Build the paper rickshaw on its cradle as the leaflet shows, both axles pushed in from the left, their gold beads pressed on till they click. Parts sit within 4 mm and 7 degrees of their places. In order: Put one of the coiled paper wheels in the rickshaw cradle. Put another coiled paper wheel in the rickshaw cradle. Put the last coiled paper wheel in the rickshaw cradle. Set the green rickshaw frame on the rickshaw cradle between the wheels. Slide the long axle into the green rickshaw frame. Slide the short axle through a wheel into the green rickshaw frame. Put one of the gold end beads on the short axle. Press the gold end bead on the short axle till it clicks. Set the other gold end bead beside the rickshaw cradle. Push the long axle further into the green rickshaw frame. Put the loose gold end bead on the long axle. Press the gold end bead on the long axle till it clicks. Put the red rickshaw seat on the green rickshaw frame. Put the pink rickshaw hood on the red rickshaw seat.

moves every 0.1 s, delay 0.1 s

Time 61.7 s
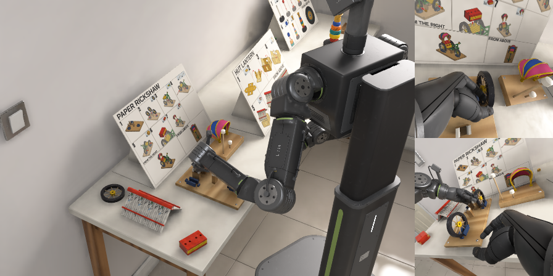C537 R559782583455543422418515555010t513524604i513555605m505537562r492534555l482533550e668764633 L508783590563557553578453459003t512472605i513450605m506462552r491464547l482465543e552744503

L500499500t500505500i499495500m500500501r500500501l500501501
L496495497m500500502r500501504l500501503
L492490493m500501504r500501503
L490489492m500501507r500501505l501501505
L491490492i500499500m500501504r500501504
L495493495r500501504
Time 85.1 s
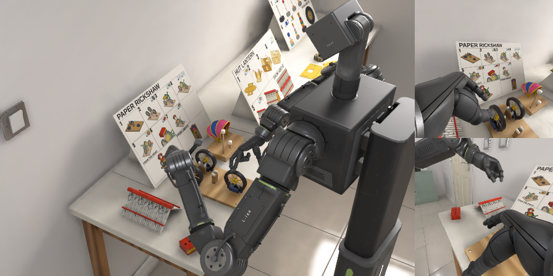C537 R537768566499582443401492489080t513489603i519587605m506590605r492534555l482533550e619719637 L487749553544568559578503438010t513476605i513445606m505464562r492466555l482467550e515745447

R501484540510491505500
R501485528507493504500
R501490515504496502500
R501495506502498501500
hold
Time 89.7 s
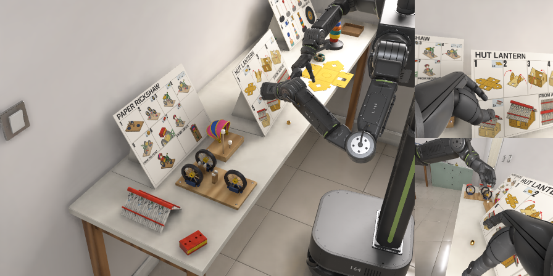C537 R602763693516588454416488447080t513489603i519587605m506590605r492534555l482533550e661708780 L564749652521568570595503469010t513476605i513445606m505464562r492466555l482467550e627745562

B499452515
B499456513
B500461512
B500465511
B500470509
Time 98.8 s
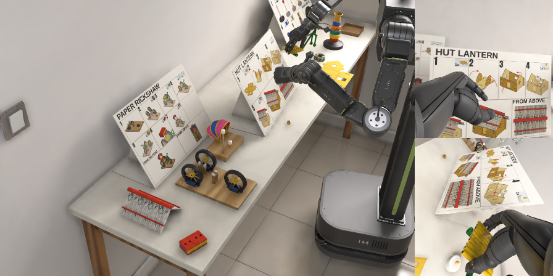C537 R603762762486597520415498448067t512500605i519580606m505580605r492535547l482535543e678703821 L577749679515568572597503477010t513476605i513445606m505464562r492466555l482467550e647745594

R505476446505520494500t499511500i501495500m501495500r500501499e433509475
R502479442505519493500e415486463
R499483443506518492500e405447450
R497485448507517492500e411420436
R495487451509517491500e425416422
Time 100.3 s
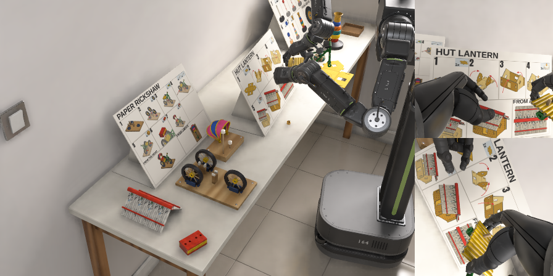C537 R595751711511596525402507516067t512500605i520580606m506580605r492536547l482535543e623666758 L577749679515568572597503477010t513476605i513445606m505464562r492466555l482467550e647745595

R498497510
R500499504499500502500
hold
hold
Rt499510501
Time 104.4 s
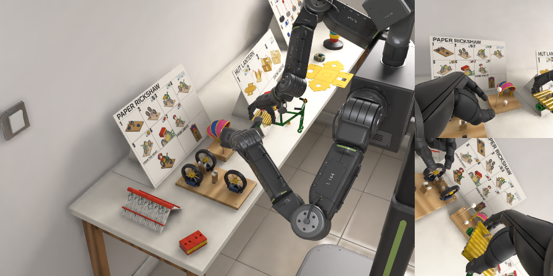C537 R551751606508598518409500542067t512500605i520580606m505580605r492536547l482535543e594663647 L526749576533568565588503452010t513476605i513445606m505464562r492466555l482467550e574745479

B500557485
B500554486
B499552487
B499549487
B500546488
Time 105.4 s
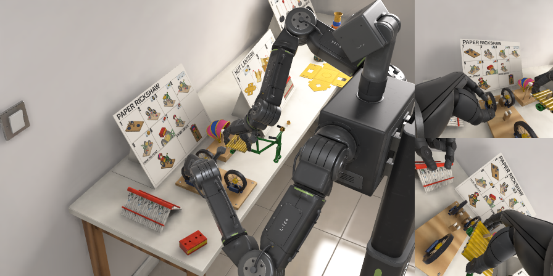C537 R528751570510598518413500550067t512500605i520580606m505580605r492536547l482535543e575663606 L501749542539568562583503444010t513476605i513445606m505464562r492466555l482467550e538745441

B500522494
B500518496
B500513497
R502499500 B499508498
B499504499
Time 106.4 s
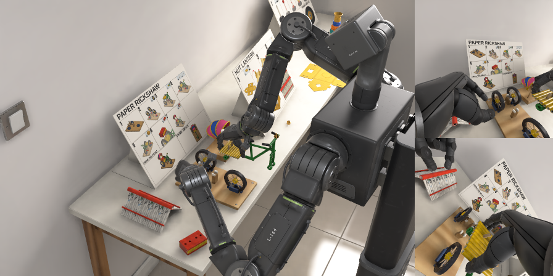C537 R523751563510598517414500552067t512500605i520580606m505580605r492536547l482535543e570663596 L495749536541568561582503443010t513476605i513445606m505464562r492466555l482467550e530745432

hold
hold
R490503504496499498500 L509509508501502500500
R478507509493498497500 L518520516502503500500
R466510515489497496500e503525518 L529529523503504499500
R460513521488497496500e503535521 L538533526503504499500
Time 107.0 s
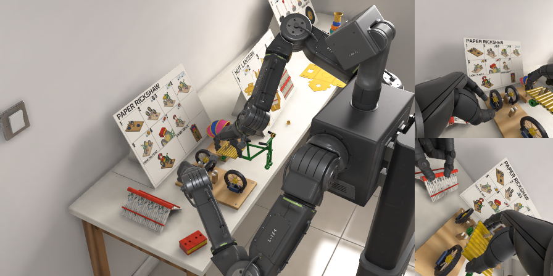C537 R518753564513598512414505550067t512500605i520580606m505580605r492536547l482535543e571667599 L499753539542567561581503441010t513476605i513445606m505464562r492466555l482467550e533749435

R459516527492498497500e501544519 L546532525503504499500
R462520530497499500500e498542511 L552530522
R469524530504500503500e496539504 L556526518501502500500
R476527527509501506500e493533497 L558523514
R483524521511502506500e492525493 L559521512500499500500
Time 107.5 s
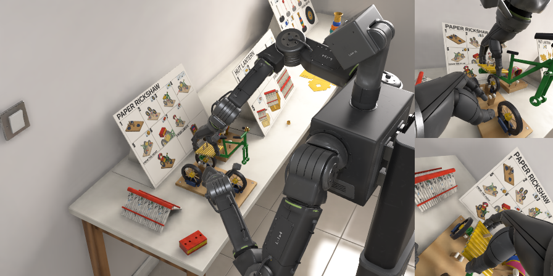C537 R502760575516599505413512548067t512500605i520580606m505580605r492536547l482535543e570681604 L518766549546564561578504437010t513476605i513445606m505464562r492466555l482467550e544757440

R489519514510502505500 L561520510499498500500
R494511508506501504500 L561520508497496500500
L561520507496495500500
L558522506495493500500e567499508
L554522506495492501500e556495505
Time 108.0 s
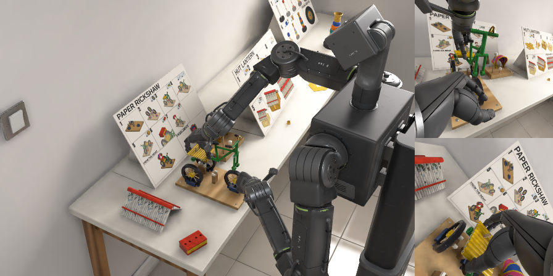C537 R496768581510598516414500550067t512500605i520580606m505580605r492536547l482535543e567689601 L545776554543566561580503441010t513476605i513445606m505464562r492466555l482467550e571762443

L543520504495492501500e540494503
L531516503496493501500e527495503
L517510502e514497502
Le506499501
hold
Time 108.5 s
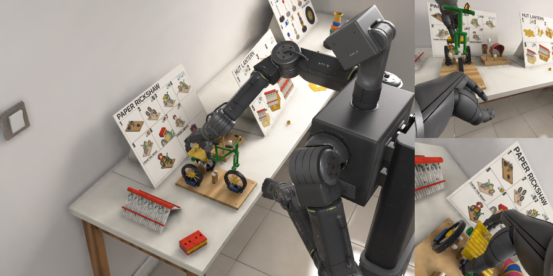C537 R496768581509598516414500550067t512500605i520580606m505580605r492536547l482535543e567689601 L563785556535570561587500450010t513476605i513445606m505464562r492466555l482467550e589760445

R501500499 L501500499
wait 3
L500500499
R500499499
L500500499
L500500499
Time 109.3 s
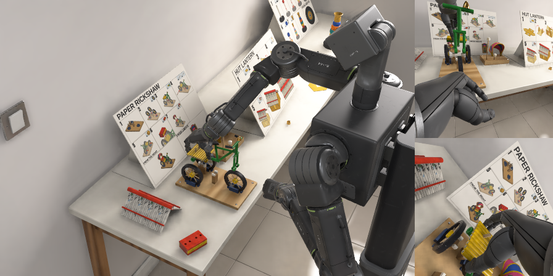C537 R496768581509598516414500550067t512500605i520580606m505580605r492536547l482535543e567689601 L563786556536570561587500450010t513476605i513445606m505464562r492466555l482467550e589760445

hold
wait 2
R502503499503502499500
R503505499505503498500
R503505499
R502502499502501499500
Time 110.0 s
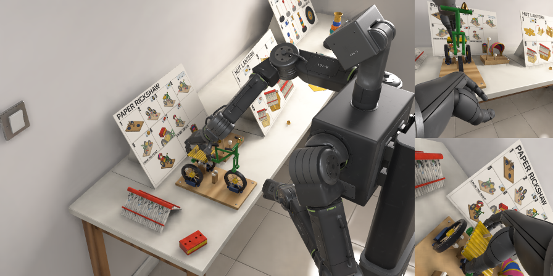C537 R496770581511597520415499552067t512500605i520580606m505580605r492536547l482535543e566690600 L563786556536571561587500450010t513476605i513445606m505464562r492466555l482467550e589760445

hold
R501499500
hold
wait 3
R501501499
R501503499
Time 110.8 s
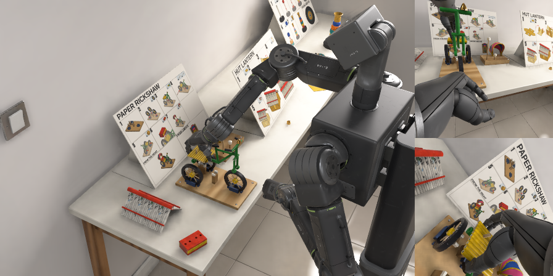C537 R497770581512597521415499552067t512500605i520580606m505580605r492536547l482535543e566690599 L563786556536571561587500450010t513476605i513445606m505464562r492466555l482467550e589760445

R501504499
R501503500
hold
hold
hold
R501505499
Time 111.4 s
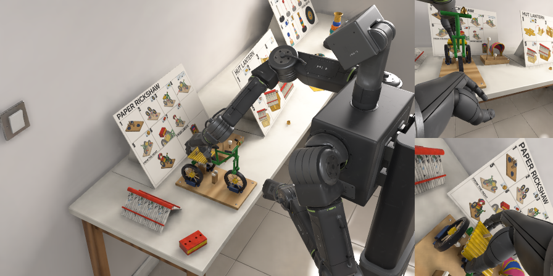C537 R497772581512597521415499552067t512500605i520580606m505580605r492536547l482535543e565691599 L563786556536571561587500450010t513476605i513445606m505464562r492466555l482467550e589760445

R500512499
R500516500
R501515500
R502510500
hold
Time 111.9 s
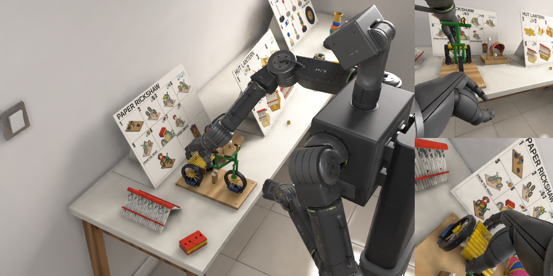C537 R496777581512597520415500552067t512500605i520580606m505580605r492536547l482535543e565695598 L563786556536571561587500450010t513476605i513445606m505464562r492466555l482467550e589760445

hold
hold
R500501500501501500500
R500502499
R500504499501500500500
R501505499
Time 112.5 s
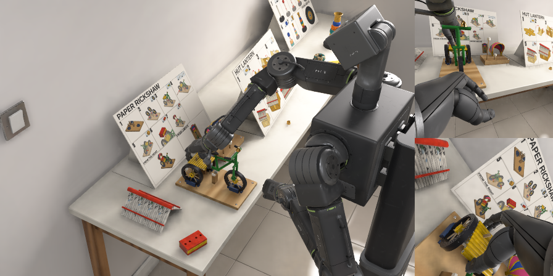C537 R496778581512597521415499553067t512500605i520580606m505580605r492536547l482535543e565697597 L563786556536571561587500450010t513476605i513445606m505464562r492466555l482467550e589760445

hold
hold
hold
R501502500
R501504500
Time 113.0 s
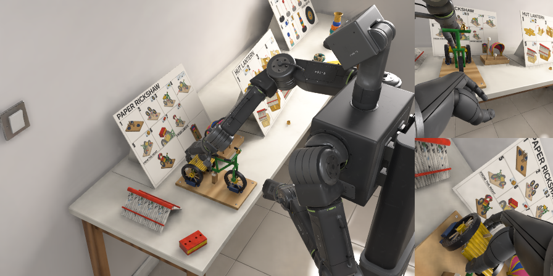C537 R496780581512597522415499553067t512500605i520580606m505580605r492536547l482535543e564698597 L563786556536571561587500450010t513476605i513445606m505464562r492466555l482467550e589760445

R501506500
R501505499
R501505499e501509500
R501505499e501511500
R501504500e502509501
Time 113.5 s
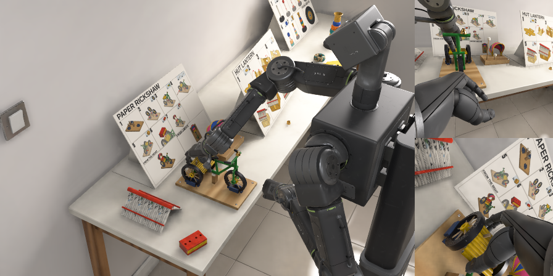C537 R496783581512597522415499553067t512500605i520580606m505580605r492536547l482535543e565701596 L563786556536571561587500450010t513476605i513445606m505464562r492466555l482467550e589760445

hold
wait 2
Rt500505500i500497500m500497500
R501499500t500499500i500499500m500499500
Ri500501500m500501500
Rt500499500i500502500m500502500
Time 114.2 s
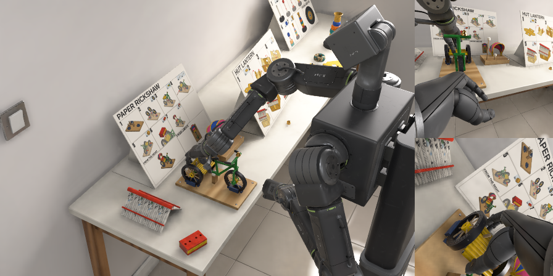C537 R496783581512597522415499553070t512498605i520581606m505581605r492536547l482535543e565702597 L563786556536571561587500450010t513476605i513445606m505464562r492466555l482467550e589760445

Rt500499500i500503500m500503500
Rt500498500i500503500m500503500
Rm500503500
R500497499t500498500i500502500m500503500r500499501l500499503
R499488497t500497500i500502500r500498505
R498477494r500499504l501498503
R497469493t501498500m500501500r500498504l501499503
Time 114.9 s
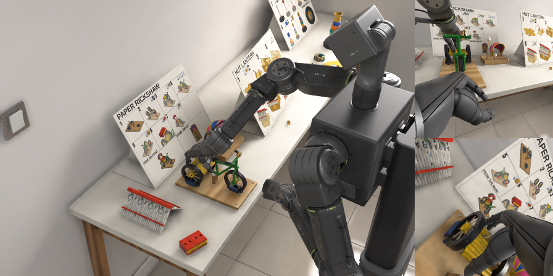C537 R496782581512597522415499553078t512495605i520586605m505586605r492535548l481534545e565701597 L563786556536571561587500450010t513476605i513445606m505464562r492466555l482467550e589760445

R497465492t501498500r500499504l501499503
R497469493r500499504l500500503
R498475494r500501503e497484498
R499485496r500500501 Le499500500
Rr500500501
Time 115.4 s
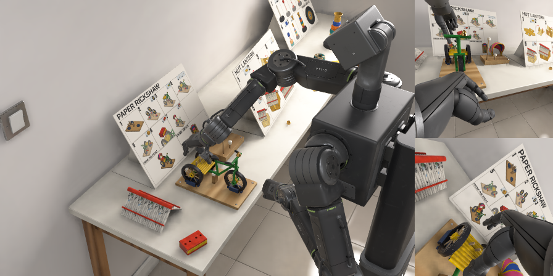C537 R494769578512597522415499553080t513492604i520586605m505587605r492534555l482533549e565693597 L563786556536571561587500450010t513476605i513445606m505464562r492466555l482467550e589760445

hold
hold
hold
R501499500 L496495511498503507500t500502500i500498500e483508510
L491491522496505513500t500508500i500493500e466515521
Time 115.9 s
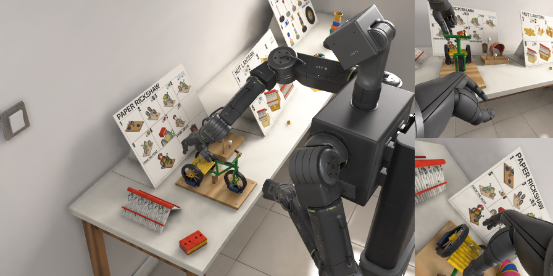C537 R494767577512597522415499553080t513492604i520586605m505587605r492534555l482533550e564692597 L562785557535572560586501449010t513477605i513444606m505464562r492466555l482467550e587761446

L488488530495507518500i500493500e453518529
L487488531495508520500e451516532
L488487530495509520500e459511534
L489487528495509520500i500499500e469508534
L490486527495508520500e477505534
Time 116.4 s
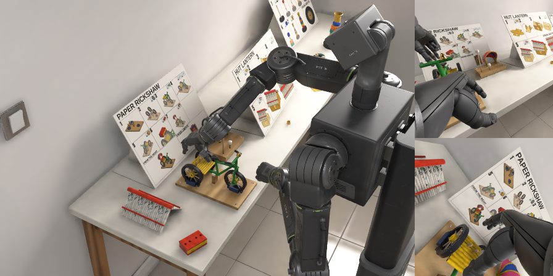C537 R494767577512597522415499553080t513492604i520586605m505587605r492534555l482533550e564692597 L556781569520583551577519439021t513484605i513437606m505464562r492466555l482467550e571766457

L492487526495508520500
L492487525495508520500
L493488523495508520500
L493488521495507520500
L495488520495507520500
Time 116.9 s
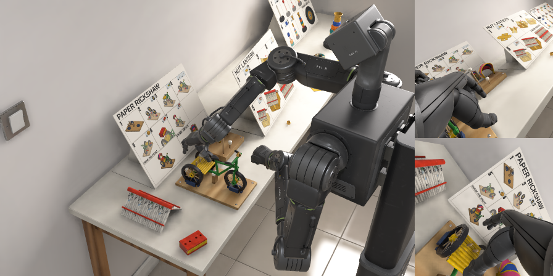C537 R494767577512597522415499553080t513492604i520586605m505587605r492534555l482533550e564692597 L551775581495591542558537427021t513484605i513437606m505464562r492466555l482467550e561768474

L495488519495507520500
L495488518495508520500
L495489517495507521500
L495490516494507521500
L496490515494507520500
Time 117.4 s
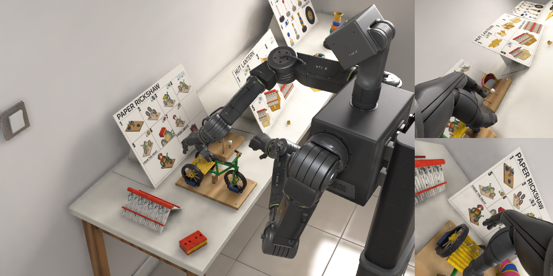C537 R494767577512597522415499553080t513492604i520586605m505587605r492534555l482533550e564691597 L547771589473589536538544419021t513484605i513437606m505464562r492466555l482467550e555766482

L495490515494507520500e482492520
L495491514494507520500e482491519
L495491513494507520500
L494492512494507520500
L494492512494507520500
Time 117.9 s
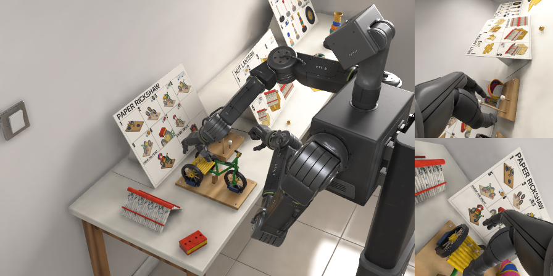C537 R494767577512597522415499553080t513492604i520586605m505587605r492534555l482533550e564691597 L544767595449580531514544411021t513484605i513437606m505464562r492466555l482467550e548763491

L493493511494506520500
L493494511494506520500
L492494511493506520500
L491495511493507520500
L490496511493507520500
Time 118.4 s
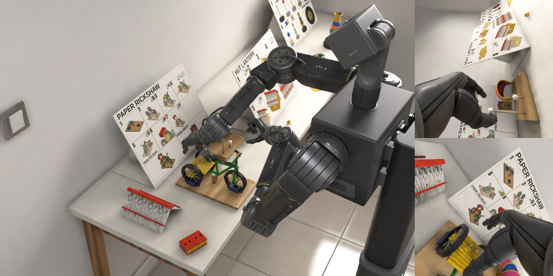C537 R494767577512597522415499553080t513492604i520586605m505587605r492534555l482533550e564691597 L539763601429564530492535407021t513484605i513437606m505464562r492466555l482467550e542759497

L488497511493507520500
L486498511493506519500
L485498511492506519500e481486510
L483499511492506519500
L482500512492506520500
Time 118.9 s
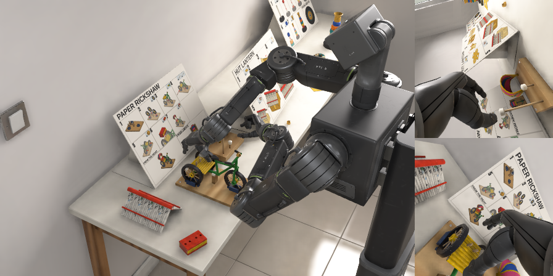C537 R494767577512597522415499553080t513492604i520586605m505587605r492534555l482533550e564691597 L532762607414540531473515405021t513484605i513437606m505464562r492466555l482467550e533752503

L481501512492506519500
L482501511493506517500
L488501507495504511500
L494500503
hold
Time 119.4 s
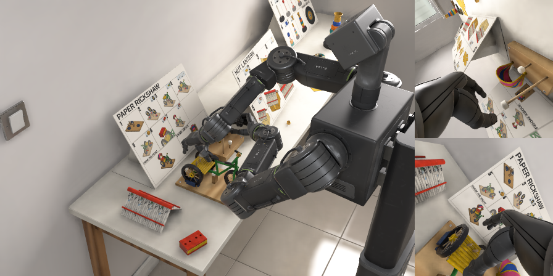C537 R494767577512597522415499553080t513492604i520586605m505587605r492534555l482533550e564691597 L525762611409524534464499407021t513484605i513437606m505464562r492466555l482467550e529748505

hold
hold
hold
L493506501501501499500
L486513502
L483516503
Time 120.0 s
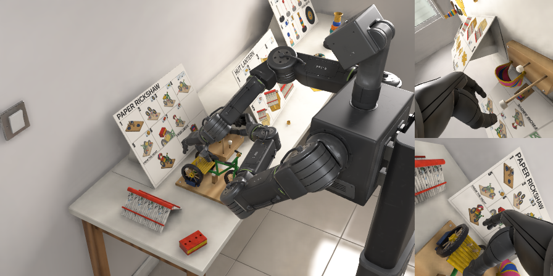C537 R494767577512597522415499553080t513492604i520586605m505587605r492534555l482533550e564691597 L522764612410524535464500407021t513484605i513437606m505464562r492466555l482467550e528748505

L486514503
L492509502
L497504501
hold
hold
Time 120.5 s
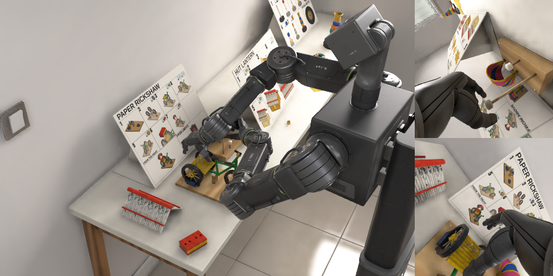C537 R494767577512597522415499553080t513492604i520586605m505587605r492534555l482533550e564691597 L518768613410524535463500407021t513484605i513437606m505464562r492466555l482467550e528748505

Lt500496500i500503500
Lt500494500i500506500
L500499499t500494500
Lt500494500i500506500
Lt500495500i500506500
Lt500495500i500506500
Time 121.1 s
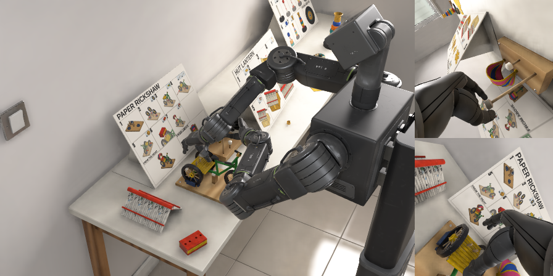C537 R494767577512597522415499553080t513492604i520586605m505587605r492534555l482533550e564691597 L518768613410524536463500407010t513476605i513445606m505464562r492466555l482467550e528748505

Lt500495500i501506500
Lt500495500i501506500
Lt500498499i500503499
Lt500493497i500507497m500500499r500500499l501500499
Lt501491497i501509497m500500497r500500497l501500498
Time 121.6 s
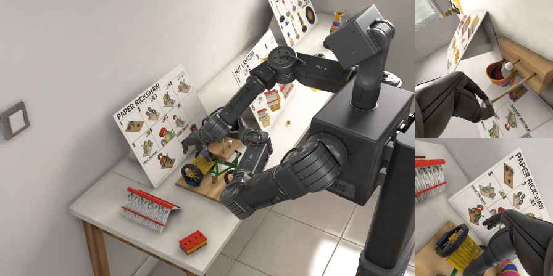C537 R494767577512597522415499553080t513492604i520586605m505587605r492534555l482533550e564691597 L518768613410524535463500407005t513474605i513449606m505464562r492466555l482467550e528748505

hold
Lm500500497l501500498
Lm500500497r500500498l500500498
Lr500500498
hold
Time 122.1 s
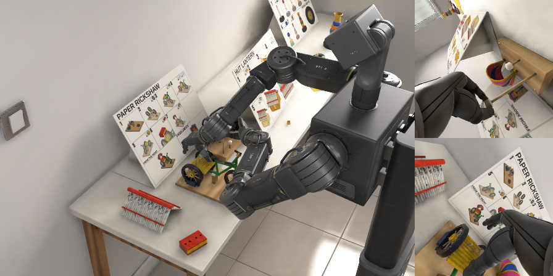C537 R494767577512597522415499553080t513492604i520586605m505587605r492534555l482533550e564691597 L518768613410524535463500407004t513473604i513450606m505463558r492466552l483467547e528748505

Lm500500497r500500498l500499498
hold
hold
Lm500499499r499499499l500499499
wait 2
L501497500r500499499
L501494500
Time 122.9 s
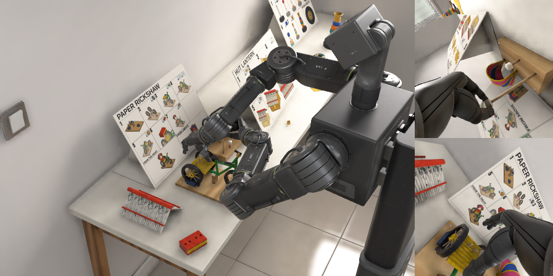C537 R494767577512597522415499553080t513492604i520586605m505587605r492534555l482533550e564691597 L518768613410524535463500407005t513473604i513450606m505462554r491465549l482466544e528748505

L500488499
L501483498
L503479495501500498500
L508479489502500494500e491497494
L518484477504500489500
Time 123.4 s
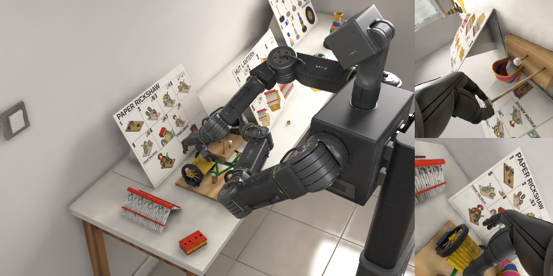C537 R494767577512597522415499553080t513492604i520586605m505587605r492534555l482533550e564691597 L518762612410526536463501407005t513473604i513450606m505462554r492465548l482466544e526747504

L527491465507499485500
L534499455511498482500
L536505450513497482500
L535511446514497482500e517525450
R502497499 L530515444514497483500
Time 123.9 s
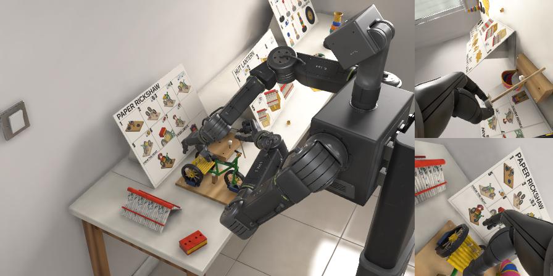C537 R494767577512597522415499553080t513492604i520586605m505587605r492534555l482533550e564691597 L532760595418542539468523408005t513473604i513450606m505462554r492465548l482466544e528754491

R504486498 L523518443514498482500
R507472496500499501500 L516520442513497482500
R512462491500497503500e508467508 L507521442512497481500
R518460486499495505500e511463510 L498521442511497481500
R521470481497491509500e514470513 L486520443510497480500e495482435
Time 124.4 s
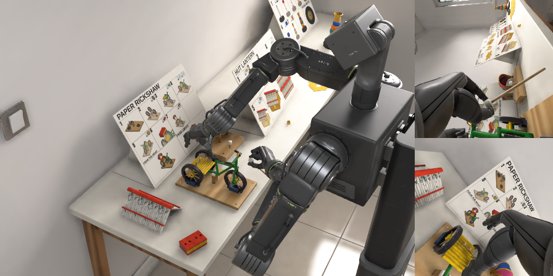C537 R498755574508597522413496550080t513492604i520586605m505587605r492534555l482533550e567682600 L540770567432556547484551416005t513473604i513450606m505462554r492465548l482466544e535759457

R523483478495488511500e516484518 L476518445508496480500e489474439
R524493477494485513500e517495520 L466516450506495479500e485468446
R525497477493484513500e517501520 L458512455505494479500e482464453
R526500476492484513500e517507520 L452509461503493479500
R528502475491484512500 L448506466502492479500
